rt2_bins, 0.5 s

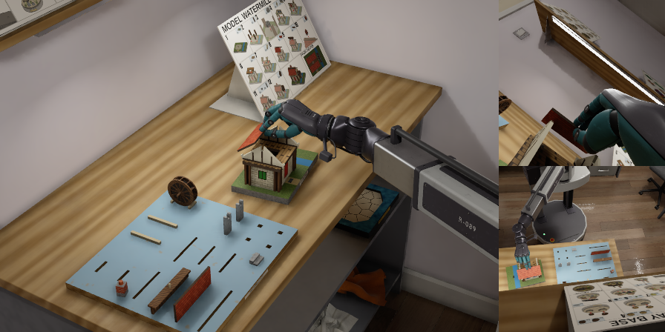R 680 -480 1006, 79 -16 -59, 58 -11 81, 0, tips 15 39 122, 23 54 121, 7 54 123, -8 29 64, -17 31 57. Base. Camera 336 1049 1954, 20 -80 -56, -97 -24 -2

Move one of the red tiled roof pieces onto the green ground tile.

0 129 128 119 129 130 131 255 128 128 128 128 128 128 128 128 128 128 128 128 128 128 128 128 128 128
